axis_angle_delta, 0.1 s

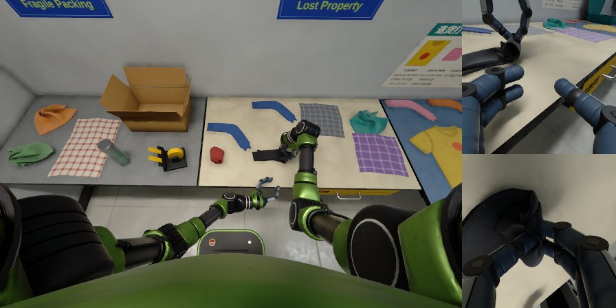R 541 -301 859, -14 -19 -97, -59 -77 24, 0, tips 0 -11 146, 12 6 148, -12 5 147. L 384 -208 849, 65 -75 -9, -75 -66 0, 32, tips 0 25 145, 12 -24 146, -12 -24 147. Base. Head 0 62. Camera 97 -1 1712, 47 0 -88, 0 -100 0

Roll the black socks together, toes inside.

right position: 0.5 0.6 0.3; rotation: -0.69 0.57 0.44 7.9; thumb: 0.0 1.0 -0.4; index: 0.0 -0.8 -0.4; middle: 0.0 -0.7 -0.3
left position: 0.0 0.0 0.0; gripper: 3.2; thumb: 0.0 0.0 0.0; index: 0.0 0.0 0.0; middle: 0.0 -0.1 0.0
base: 0.0 0.0 0.0
head: 0.2 0.0
